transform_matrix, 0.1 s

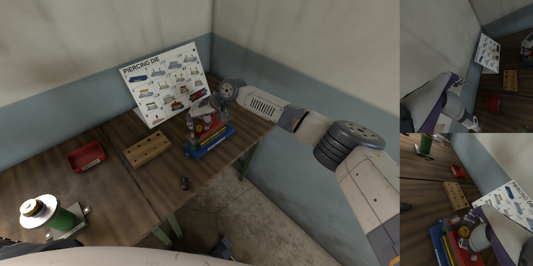R 584 87 990, 2 2 -100, 6 100 2, 31, tips 15 24 125, 24 70 125, 6 70 125, -10 40 66, -21 39 60. L 358 515 1380, 0 0 -100, -100 0 0, 96, tips 15 12 123, 21 -106 124, 4 -106 125, -13 -107 122, -28 -104 102. Base. Head 9 51. Camera 126 12 1519, 63 10 -77, 15 -99 0
right matrix: -0.998 0.057 0.016 0.584 0.057 0.998 0.016 0.087 -0.015 0.016 -1.000 0.990; gripper: 0.031; thumb: 0.015 0.024 0.125; index: 0.024 0.070 0.125; middle: 0.006 0.070 0.125; ring: -0.010 0.040 0.066; little: -0.021 0.039 0.060
left matrix: 0.000 -1.000 0.000 0.358 -1.000 0.000 0.001 0.515 -0.001 0.000 -1.000 1.380; gripper: 0.096; thumb: 0.015 0.012 0.123; index: 0.021 -0.106 0.124; middle: 0.004 -0.106 0.125; ring: -0.013 -0.107 0.122; little: -0.028 -0.104 0.102
base: 0.000 0.000 0.000
head: 0.156 0.883

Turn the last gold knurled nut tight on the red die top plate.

right matrix: -0.997 0.070 0.016 0.584 0.070 0.997 0.015 0.087 -0.015 0.016 -1.000 0.990; gripper: 0.020; thumb: 0.015 0.029 0.125; index: 0.024 0.064 0.126; middle: 0.006 0.065 0.125; ring: -0.010 0.040 0.065
